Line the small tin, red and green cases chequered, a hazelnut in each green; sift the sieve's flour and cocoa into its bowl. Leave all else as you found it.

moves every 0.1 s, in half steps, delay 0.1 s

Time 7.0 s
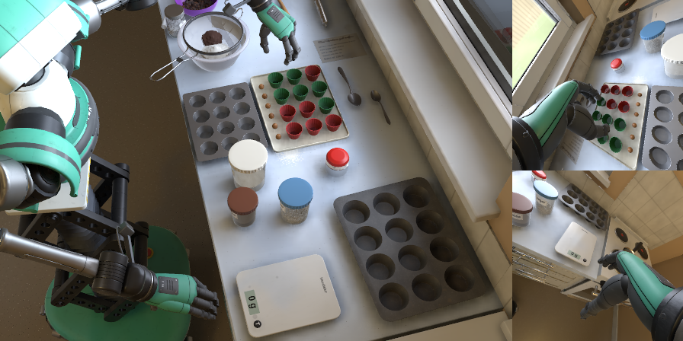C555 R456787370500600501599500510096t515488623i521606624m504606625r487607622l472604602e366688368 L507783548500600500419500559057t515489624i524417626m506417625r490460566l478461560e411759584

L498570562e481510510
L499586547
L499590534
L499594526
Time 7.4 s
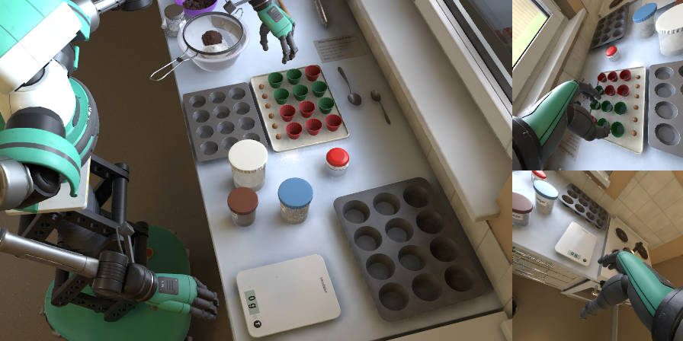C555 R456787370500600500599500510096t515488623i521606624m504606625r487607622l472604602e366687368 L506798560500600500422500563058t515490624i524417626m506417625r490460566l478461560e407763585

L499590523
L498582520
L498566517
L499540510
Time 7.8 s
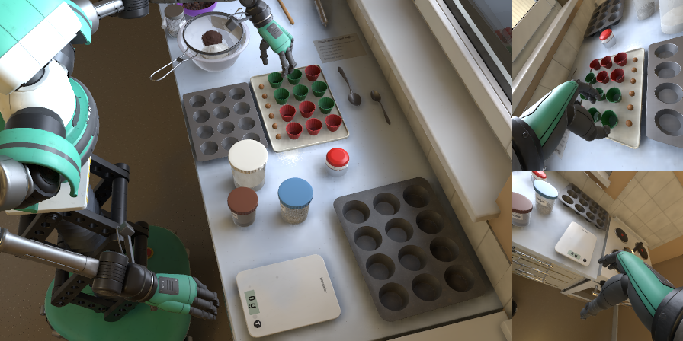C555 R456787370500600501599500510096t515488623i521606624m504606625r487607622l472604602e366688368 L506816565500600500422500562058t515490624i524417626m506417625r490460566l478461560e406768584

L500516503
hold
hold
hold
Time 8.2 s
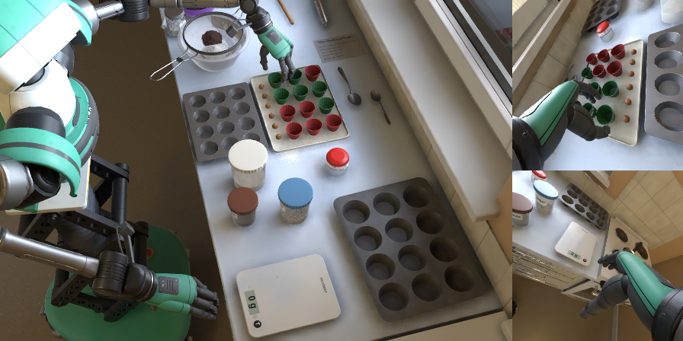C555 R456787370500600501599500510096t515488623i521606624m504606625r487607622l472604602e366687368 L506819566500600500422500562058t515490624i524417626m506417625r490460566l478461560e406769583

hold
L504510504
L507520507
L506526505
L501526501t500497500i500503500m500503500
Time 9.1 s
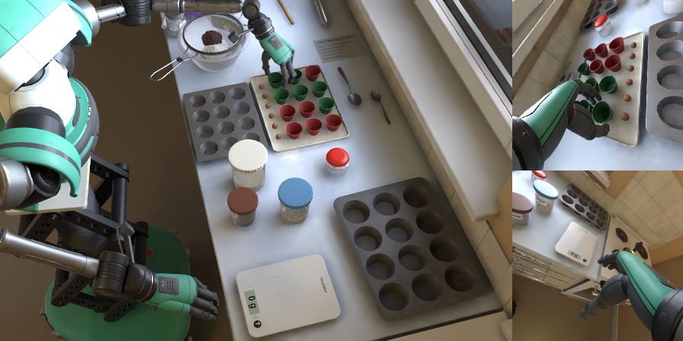C555 R456787370500600500599500510096t515488623i521606624m504606625r487607622l472604602e366687368 L507825567500600500422500562048t515485624i524421626m506422625r490460566l478461560e407771582

Lt500499500i500501500m500501500
Lt500499500i500501500m500501500r500500499l501500499
L499496501
L499480501
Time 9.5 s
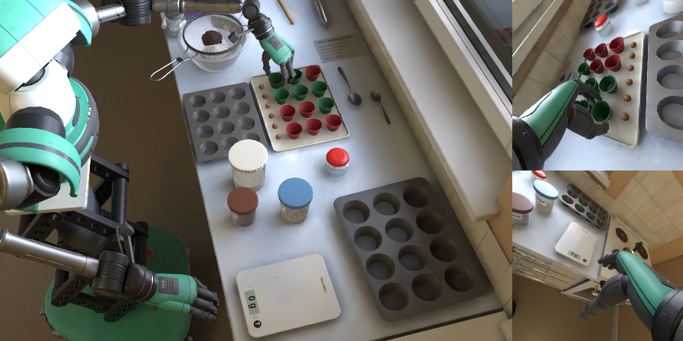C555 R456787370500600500599500510096t515488623i521606624m504606625r487607622l472604602e366687368 L507825567500600500422500562044t515483624i524424626m506424625r490460566l479461559e407771582

L497462500t500499500i500501500m500501500l500500499
L483448493500504500500r500500499
L462450485500510500500t500498500e469476529
L438468480500520500500i500502500m500501500
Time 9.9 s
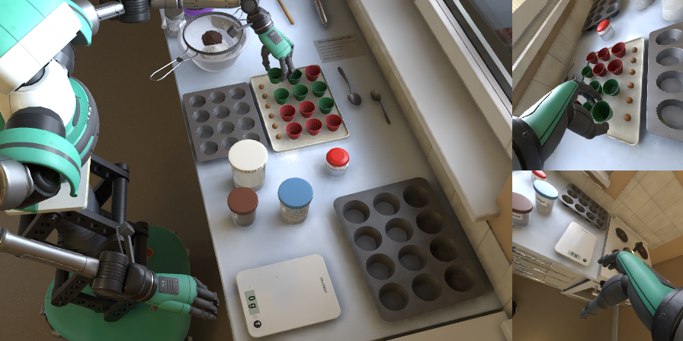C555 R456787370500600501599500510096t515488623i521606624m504606625r487607622l472604602e366687368 L505817566500600500423500564043t515482625i524424626m506425625r490460565l479461558e404767585

L422486477500528500500
L409498470499534501500
L402500466499536501500t500498500m500501500
L396500464499536501500
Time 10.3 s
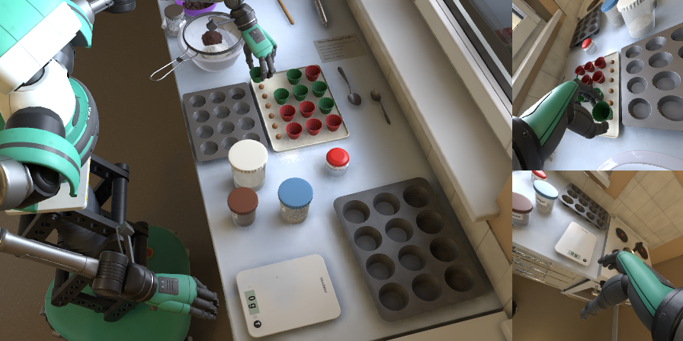C555 R456787370500600501599500510096t515488623i521606624m504606625r487607622l472604602e366687368 L488814560501600500437500578041t515481625i524426626m506426625r490460564l479461558e391764592

L396500464499536501500
L396500464499536501500i500501500
L399502467499534501500
L413504471499530501500r500500501
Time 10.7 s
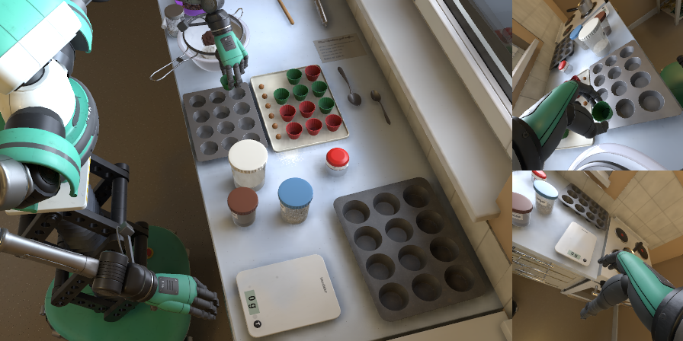C555 R456787370500600501599500510096t515488623i521606624m504606625r487607622l472604602e366687368 L467814553501600501459500591040t515481625i524426626m506427625r490460564l479461558e378756597

L430506476499524501500
L439514478499514501500l500500501
L445520481
L462514488
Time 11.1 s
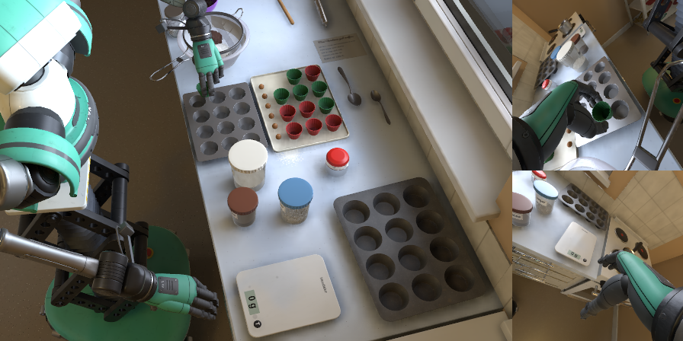C555 R456787370500600501599500510096t515488623i521606624m504606625r487607622l472604602e366687368 L452817548500600500472500596039t515481625i524426626m506427625r490460565l479461559e372748599

L484506497
L497502500
hold
hold
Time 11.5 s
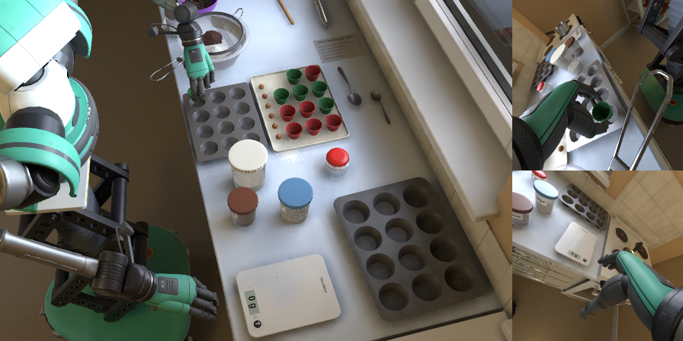C555 R456787370500600501599500510096t515488623i521606624m504606625r487607622l472604602e366687368 L449818547500600500472500596039t515481625i524426626m506427625r490460565l478461559e371746599

hold
hold
L503514497
L504528496
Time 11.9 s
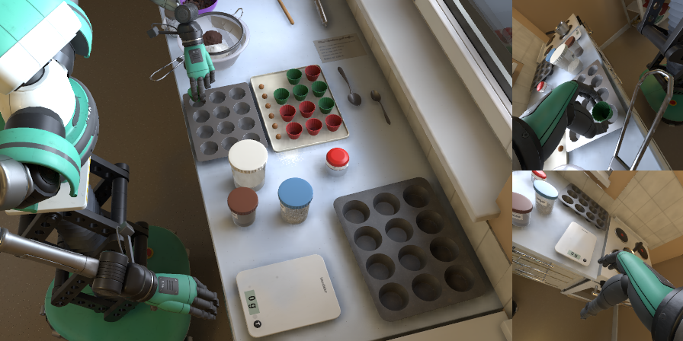C555 R456787370500600501599500510096t515488623i521606624m504606625r487607622l472604602e366687368 L449819546500600500472500596039t515481625i524426626m506427625r490460565l478461559e371747599

L503532497
L501528499
L500518500t500499500
L499508499t500501500i500499500m500499500
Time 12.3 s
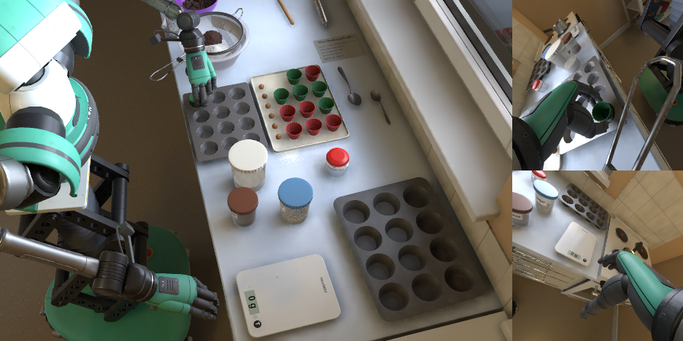C555 R456787370500600500599500510096t515488623i521606624m504606625r487607622l472604602e366687368 L450825546500600500472500596039t515481625i524426626m506427625r490460565l478461559e372750598

Lt500502500i500498500m500498500
L500500500t500503500i500497500m500497500
Lt500503500i500497500m500497500
Lt500506500i500494500m500495500
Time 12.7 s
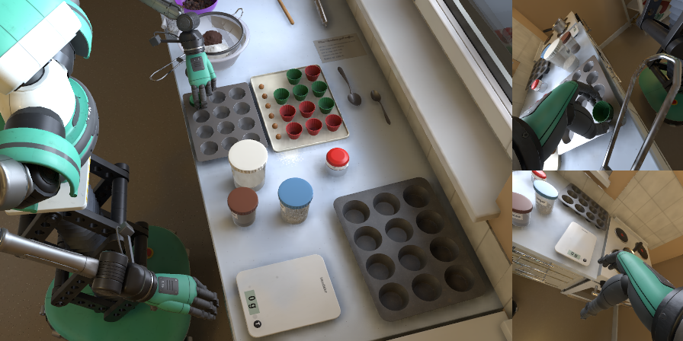C555 R456787370500600501599500510096t515488623i521606624m504606625r487607622l472604602e366687368 L450825546500600500472500596045t515483625i524423626m506424625r490460565l478461559e372750598

Lm500494500
Lr500500501
hold
hold
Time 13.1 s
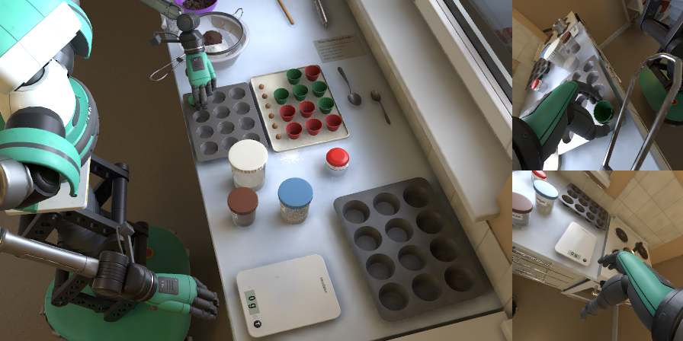C555 R456787370500600501599500510096t515488623i521606624m504606625r487607622l472604602e366687368 L450825546500600500472500596055t515488625i524418626m506418625r490460566l478461559e372750598

hold
L504480498
L515462498t500502500i500498500m500499500
L542466492500490500500
L571484486500478500500e542548489
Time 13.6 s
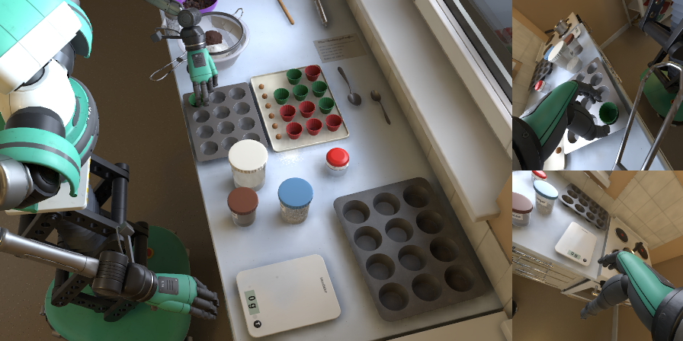C555 R456787370500600501599500510096t515488623i521606624m504606625r487607622l472604602e366687368 L453820545500600500470500595057t515489625i524417626m506417625r490460566l478461559e374752598

L595496480501472501500e561560482
L611500478500470500500e573566471
L616500477500470500500e580562464
L615500476501470499500
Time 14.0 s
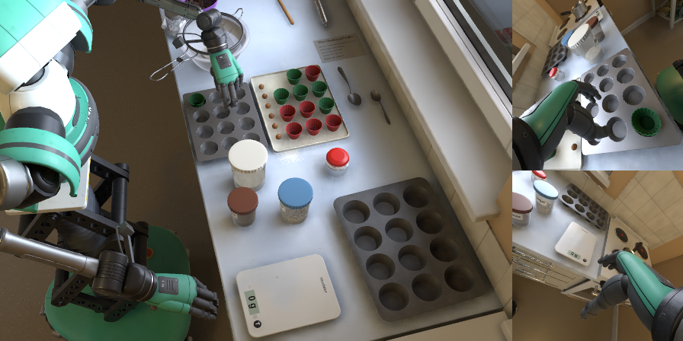C555 R456787370500600500599500510096t515488623i521606624m504606625r487607622l472604602e366687368 L475819541499600500451500587058t515490625i524417626m506417625r490460566l478461559e388765593

L615502476501470499500
L615500476501468499500
L615502476501468499500
L612500479501470499500
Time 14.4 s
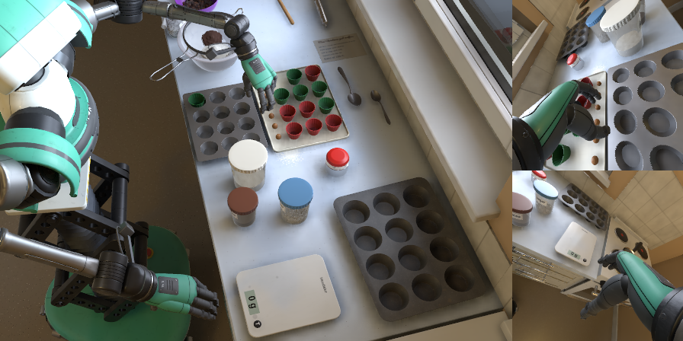C555 R456787370500600500599500510096t515488623i521606624m504606625r487607622l472604602e366687368 L499819536499600500433499574058t515490625i524417626m506417625r490460566l478461559e406772582

L597502481501474499500
L577500485501478499500
L546500490501486496500
L520500496
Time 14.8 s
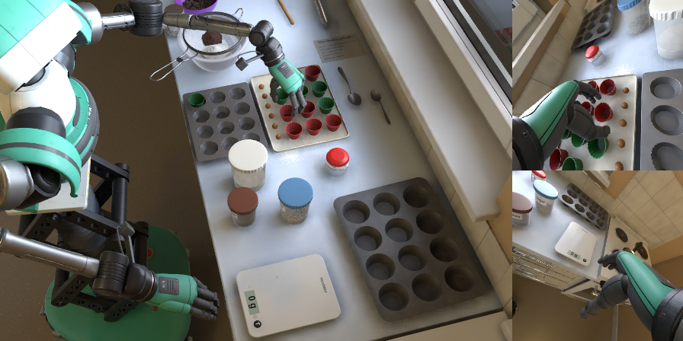C555 R456787370500600500599500510096t515488623i521606624m504606625r487607622l472604602e366687368 L515819533499600500423499563058t515490625i524417626m506417625r490460566l478461559e418773572

L503502503501498499500
hold
hold
hold
L499510504
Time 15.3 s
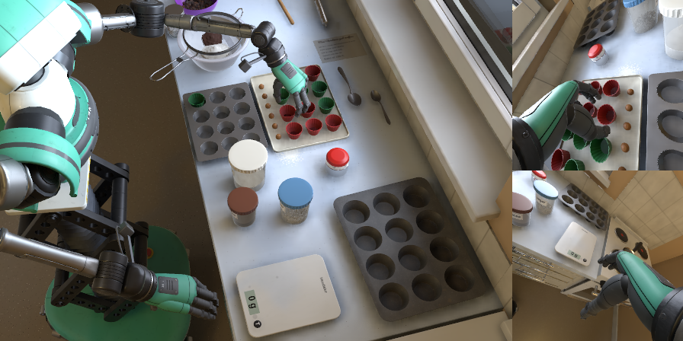C555 R456787370500600500599500510096t515488623i521606624m504606625r487607622l472604602e366688368 L515820533500600500422499563058t515490625i524417626m506417625r490460566l478461559e418773572

L496520507
L496526507
L499524504t500497500i500502500m500503500
L500516500t500495500i500504500m500505500
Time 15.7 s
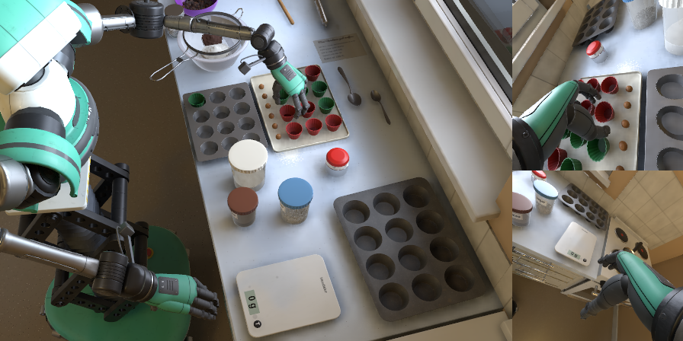C555 R456787370500600500599500510096t515488623i521606624m504606625r487607622l472604602e366688368 L515824534500600500422499563058t515490625i524417626m506417625r490460566l478461559e417774571

L501508499i500504500m500505500
Lt500496500i500505500m500505500
Lt500496500i500506500m500504500
Lt500496500
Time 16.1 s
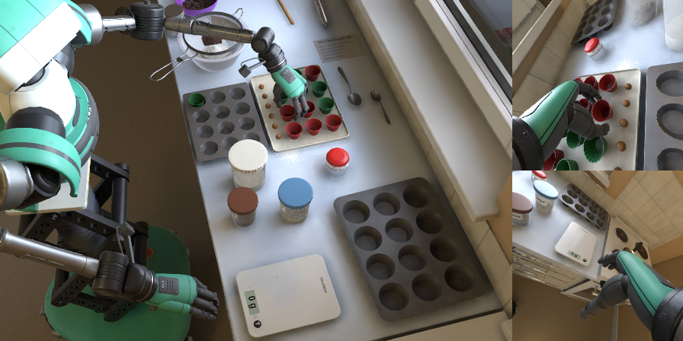C555 R456787370500600501599500510096t515488623i521606624m504606625r487607622l472604602e366688368 L515826534500600500422499563047t515485625i524422626m506423625r490460566l478461559e417775571

Lt500499500i500501500
L500496500t500499500i500501500m500501500r500500499
L500478500t500498500i500502500l501500499
L494460500
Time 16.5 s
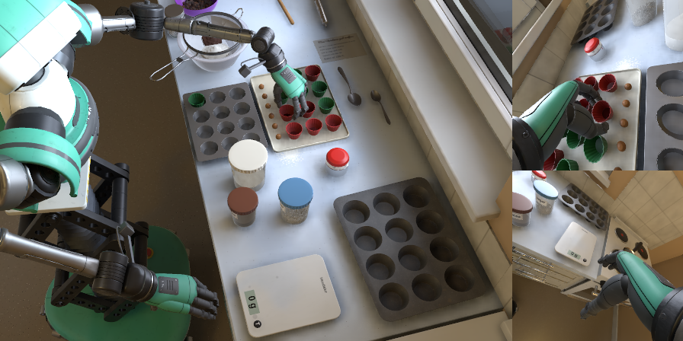C555 R456787370500600500599500510096t515488623i521606624m504606625r487607622l472604602e366688368 L515825534500600500422499563043t515483625i524425626m506426625r490460566l478461559e417774571

L469448499m500502500r500499499e478480534
L439452500e454480552
L409468500i500502500m500502500
L391488500t500498500m500502500
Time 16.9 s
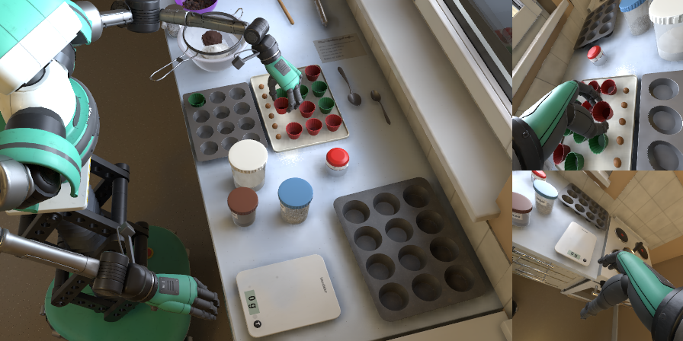C555 R456787370500600501599500510096t515488623i521606624m504606625r487607622l472604602e366688368 L507815534500600501422500563040t515481625i524426626m506427625r490459565l479461558e409771581

L382498497
L384500496
L385500497
L385502497
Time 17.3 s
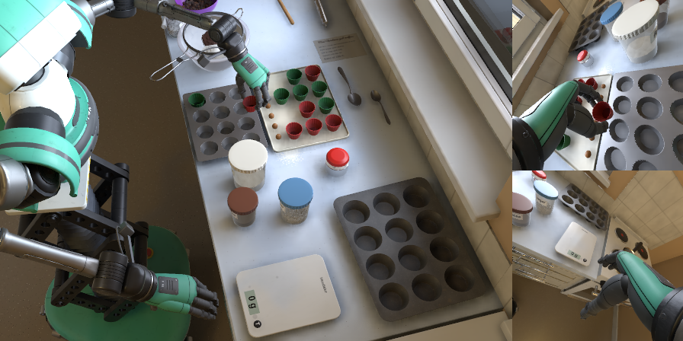C555 R456787370500600501599500510096t515488623i521606624m504606625r487607622l472604602e366688368 L483815533501600501422500563038t515481625i524427626m506429625r490459565l479461558e390765592

L385504497
L388506497497500500500l500500501
L403514497
L425520498r500500501
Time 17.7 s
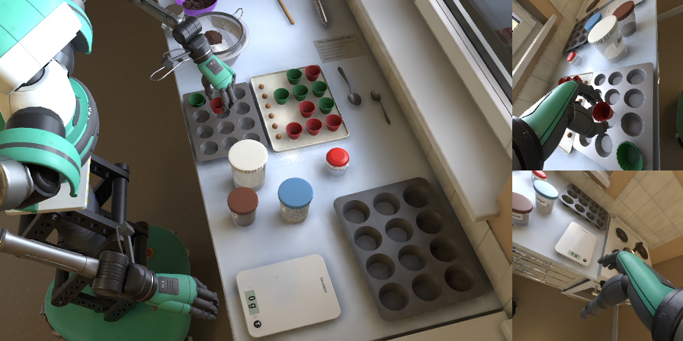C555 R456787370500600501599500510096t515488623i521606624m504606625r487607622l472604602e366688368 L460816533501600500422501563038t515480625i524427626m506429625r490459565l479461559e374751598

L456516498
L482508500
hold
hold
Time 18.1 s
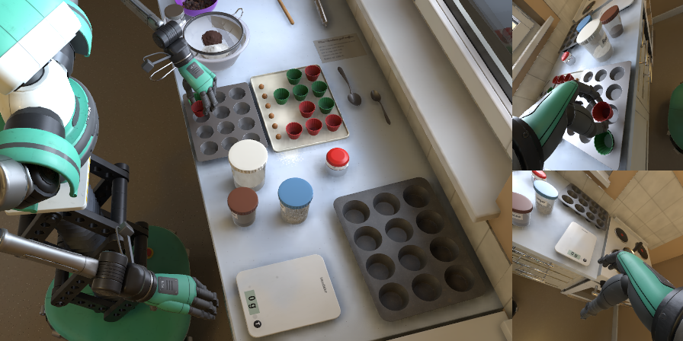C555 R456787370500600501599500510096t515488623i521606624m504606625r487607622l472604602e366688368 L452818532501600500422501563038t515480625i524427626m506429625r490459565l479461559e371746599

hold
hold
L501514499
L504528498
